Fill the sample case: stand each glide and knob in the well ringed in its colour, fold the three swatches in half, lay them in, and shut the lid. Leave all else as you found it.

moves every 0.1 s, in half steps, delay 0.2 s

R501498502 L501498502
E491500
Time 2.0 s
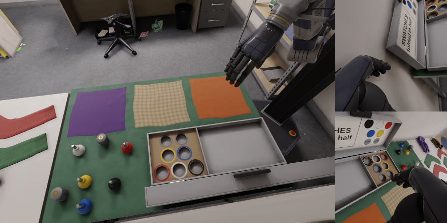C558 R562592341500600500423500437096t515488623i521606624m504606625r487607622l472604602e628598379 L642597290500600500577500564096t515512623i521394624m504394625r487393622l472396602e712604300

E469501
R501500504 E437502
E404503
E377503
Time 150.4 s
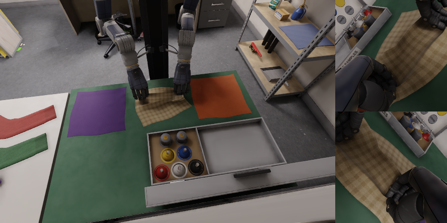C558 R469657374499600499542500409000t516549616i521559623m504560622r488563622l472565609e417620462 L512657380501600498516502599000t517450617i520441623m504440623r488437622l472436609e526620482

R498508502t500503500i499490497r500495500l501495500 Lt500500501i501508498m500505500r500505500l501504500
Rt499497503i499493499m500498501 Lt499504502i500504499m500503500r500504500l501503500
Rt499495504i499495500m500499501r500497500l500497500 L502506502t499505503i500501500m500502501l500503500
Rt498493503r500497500l500498500 Lt499506503i500499501
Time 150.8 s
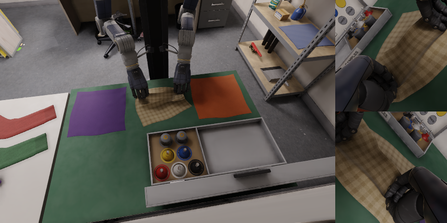C558 R470657374499600499542499409000t517547618i521558624m505557624r488556622l473558609e417620462 L512657380501600497516502599000t517454619i521445623m504442624r488444622l472442609e526620482

Rt498494502i500497499m500499500l500497500 Lt499506503r500501500
Rt499494502r500498500 Lt500505502r500501500l500501500
Ri500498500 Lr500502500
Rt499496501 Ll500501500
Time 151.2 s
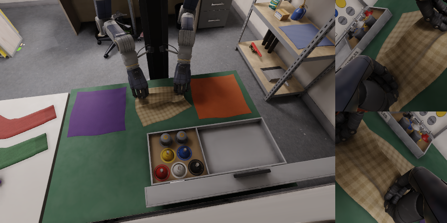C558 R470657374500600499542499409000t516542621i521556625m504556624r488553622l472555609e417620462 L512657380501600497516502599000t516459622i521446624m504443624r488446622l472445609e526620482

Rt499497501i500499500 Lt499505501i500498501
Rt500497501m500501501 Lm500500501
Lt499506502
Rt500498501
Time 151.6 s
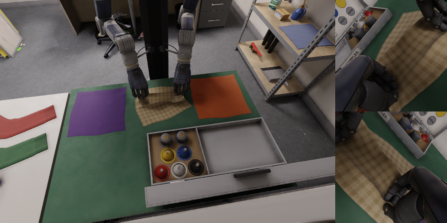C558 R470657374500600499542499409004t515537623i521556625m504556625r488552622l473554609e417620462 L512657380501600497516502599001t516460622i521446624m504443624r488448622l472446609e526620482

Rt500506499i499495499m500498500 Lt501495499i500502500m500502500
Rt502520492i499488495m500494497 Lt503480492i499510496m500506498
Rt505534482i499479491m500490495r500499500l500499500 Lt505467482i499518492m501511496r500501500l501501500
R495508505t506535479i499476489m501489495r500498500 L501506504t505467480i499520490m501512495
Rm501490495l500499500 Li500521490r500502500l500502500
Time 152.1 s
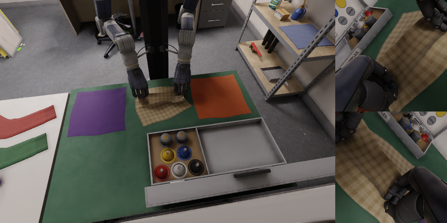C558 R470657374500600499542499409000t515542622i521556625m504554624r488552622l473554609e417620462 L512657380501600497516502599000t515455621i520446624m504447624r488448622l472446609e526620482

Rt507534479i501475488m501489495r500498500l500498500 Lt501509505i503499501m499499502r500503500l500503500
R502500500500500500500m501487494 L498500502500500500500t500506505i501502501m499502502r500504500l500504500
Ri499474487r500498500l500498500 Lt500504504i500503501
L496502501t500498501i500505500m500505500
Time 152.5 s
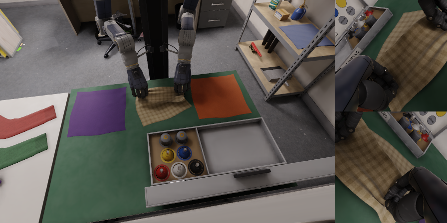C558 R470657374499600499542499409000t516546621i521556625m504554625r488550622l472551609e417620462 L512657380501600497516502599000t515457623i521446625m504449625r488451622l472449610e526620482

Rm500487493l500499500 Lt500495500i500506499
Rt505529481m499486493 Lt502488496i499508497m501504498
Lt504471486i498517492m501508495
L498502502t507455473i497526486m502514492
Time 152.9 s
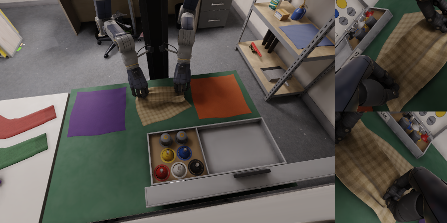C558 R470657374499600498542499409000t516549620i522556626m506555625r488548622l472550609e417620462 L512657380501600497516503599000t514457625i521448626m504451626r488453622l472451609e526620482

R500496500i497473487r500499500l500499500 L498498500t507455472i496527486
R500492500t506529481 L500492502t507462475i494524487m502513493
R502486502 L500484502t507467478
R502482502i497472486m503489494 L500482502i496525487
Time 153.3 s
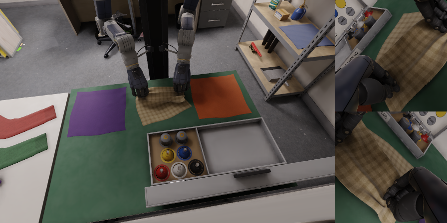C558 R470656374499600499542499409000t515549620i522555626m502551624r488547622l472549609e417621462 L511656380501600498516502599000t513444621i522451625m503454625r488453622l472451609e526620482

R502482502t506530480 L500482502
R502482502 L498484502
R502484502t506531480i497472486 L498484500t501511504i499499500m500496501r500496500l500497500
R500484502m504489494 L500482500t501513504l500496500
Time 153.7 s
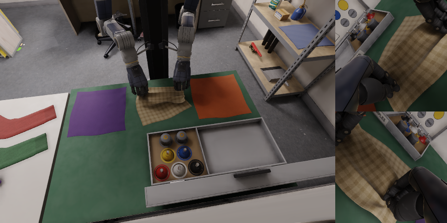C558 R470652374500600499542499409000t515549620i522555626m501551625r488547622l472549609e418621461 L511653380501600497516502599000t514444621i522450625m504454625r488453622l472451609e527621481

R500482502 L500482502t500512503m500496501
R502484502m501488493 L500484502i500501500
R502486502t502528481 L500486502t499510502i500502500
R502488500m496487493 L498488502t499510502i501501500
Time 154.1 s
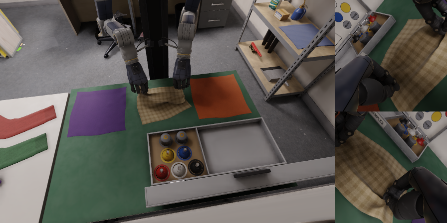C558 R470649374499600499542499409000t520552619i523557627m509551626r488547622l472549609e419621461 L511650380501600498516502599000t514446621i522449626m504453625r488449622l472447609e528621480

R500490500 L498492502t498511502i501500500m499497501
R500494502 L500494502t498509501
Lt497510502
Lt497508502
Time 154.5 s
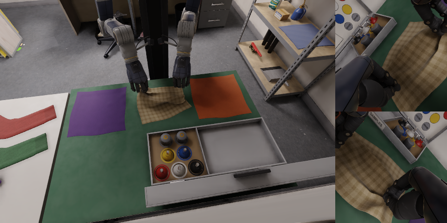C558 R470647374499600499542499409000t520552620i523557627m508551626r488547622l472549609e420621460 L511647380501600498516502599000t514448620i524451625m503454624r488449622l472447609e529622479

Lt497507501i501498500
hold
L502500500t496510502i502495502m499494503r499497500l499497501
L502502500t495526505i503480504m497480506r499486502l497487502
L502504500t495546504i503460503m498460505r499468502l498470501
L502504500t496549502i503456501m497456502r500467500l500466498
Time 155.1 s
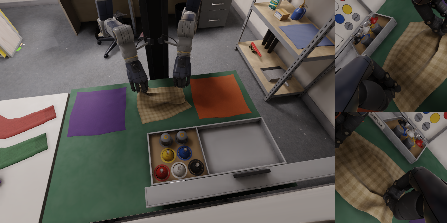C558 R470647374499600499542499409000t520552620i523556627m508551626r488547622l472549609e420621460 L511647380501600498516502599000t514450618i524452625m503454624r488449622l472446610e529622478

L502504500t501530498i500470498m501477498l503478497
L502506498t502512499i499486498m502488497r501488498l502487496
L500506498t502503500i497492498r501492498l502494498
L500504498t502500501i497494499m502497499
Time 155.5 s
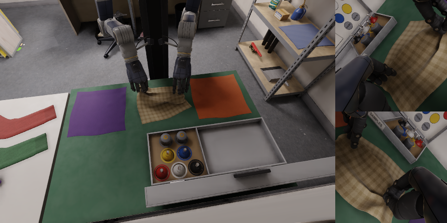C558 R470647374499600499542499409000t520552620i523556627m508551626r488547622l472549609e420621460 L511648379501600498516502599073t510499622i527411629m501410628r487414623l471411609e529622479

L500504500
L502506500t502500501i499497498r500499500
L502506500t501500501i499499499
L502506500t501499501i499500499
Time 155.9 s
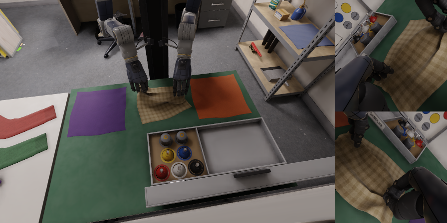C558 R470647374499600499542499409000t520552620i523556627m508551626r488547622l472549609e420621460 L512650378501600497516502599081t513501623i523405627m503406626r488406621l473405607e529622478

L502506500i499498498m500500499
L500506500t501499500
L500504500t501499500
L502504500i500500499
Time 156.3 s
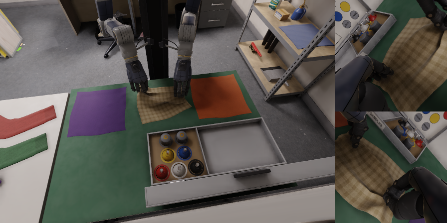C558 R470647374499600499542499409000t520552620i523556627m508551626r488547622l472549609e420621460 L512651378501600498516502599079t514501624i522407628m504406626r488405621l473405607e529622478

L502506500
L500506502
L500506502
L500506500
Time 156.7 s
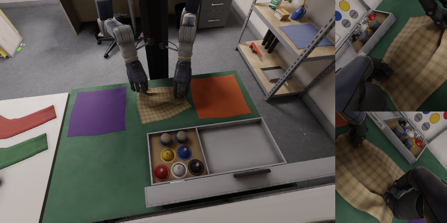C558 R470647374499600499542499409000t520552620i523556627m508551626r488547622l472549609e420621460 L512652378501600498516502599079t515500624i521407626m504406625r488405621l473405607e529622479

L500506500
L502504500
L502504502
L500506502
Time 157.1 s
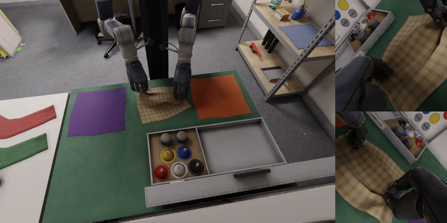C558 R470647374499600499542499409000t520552620i523556627m508551626r488547622l472549609e420621460 L512654378501600498516502599079t515500624i521407626m504406625r488405621l473405607e529621479

hold
L500502502
hold
hold
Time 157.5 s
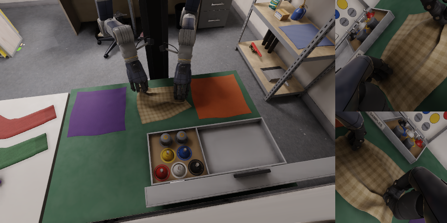C558 R470647374499600499542499409000t520552620i523556627m508551626r488547622l472549609e420621460 L512655378501600498516502599079t515500624i521407626m504406625r488405621l473405607e528621479

hold
L500502502
L500504502
L500506502
L500506502
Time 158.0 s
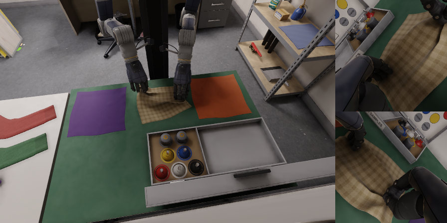C558 R470647374499600499542499409000t520552620i523556627m508551626r488547622l472549609e420621460 L512656378501600498516502599079t515500624i521407626m504406625r488405621l473405607e528621479

L502506502
L502506500
L500508500
hold
